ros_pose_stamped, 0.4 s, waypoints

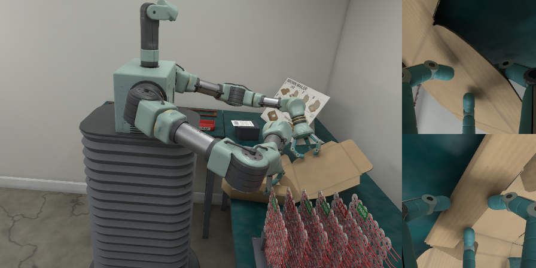R 474 -126 64, 1 19 -98, 7 98 19, 57, tips 0 -36 137, 32 18 138, -32 19 138. L 704 99 84, 28 -59 -76, 52 76 -40, 45, tips 0 30 133, 26 -15 132, -26 -15 133. Base. Camera 229 -1048 661, 0 91 -41, 100 3 7
right_pose: {position: {x: 0.4739, y: -0.1261, z: 0.0635}, orientation: {x: 0.035, y: 0.995, z: 0.094, w: 0.003}}
right_gripper: {position: 0.0573}
right_thumb: {thumb_x: 0.0000, thumb_y: -0.0363, thumb_z: 0.1374}
right_index: {index_x: 0.0318, index_y: 0.0184, index_z: 0.1381}
right_middle: {middle_x: -0.0318, middle_y: 0.0186, middle_z: 0.1380}
left_pose: {position: {x: 0.7042, y: 0.0992, z: 0.0844}, orientation: {x: 0.218, y: 0.912, z: -0.272, w: 0.217}}
left_gripper: {position: 0.0445}
left_thumb: {thumb_x: 0.0000, thumb_y: 0.0302, thumb_z: 0.1328}
left_index: {index_x: 0.0262, index_y: -0.0152, index_z: 0.1323}
left_middle: {middle_x: -0.0261, middle_y: -0.0153, middle_z: 0.1329}
base: {forward: 0.0000, left: 0.0000, turn_left: 0.000}

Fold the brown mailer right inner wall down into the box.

right_pose: {position: {x: 0.4739, y: -0.1259, z: 0.0631}, orientation: {x: 0.035, y: 0.995, z: 0.096, w: 0.003}}
right_gripper: {position: 0.0564}
right_thumb: {thumb_x: 0.0000, thumb_y: -0.0351, thumb_z: 0.1378}
right_index: {index_x: 0.0315, index_y: 0.0183, index_z: 0.1386}
right_middle: {middle_x: -0.0320, middle_y: 0.0177, middle_z: 0.1383}
left_pose: {position: {x: 0.6737, y: 0.1070, z: 0.1090}, orientation: {x: 0.362, y: 0.888, z: -0.197, w: 0.205}}
left_gripper: {position: 0.0449}
left_thumb: {thumb_x: 0.0000, thumb_y: 0.0304, thumb_z: 0.1327}
left_index: {index_x: 0.0267, index_y: -0.0154, index_z: 0.1325}
left_middle: {middle_x: -0.0262, middle_y: -0.0150, middle_z: 0.1328}
base: {forward: 0.0004, left: 0.0002, turn_left: 0.000}
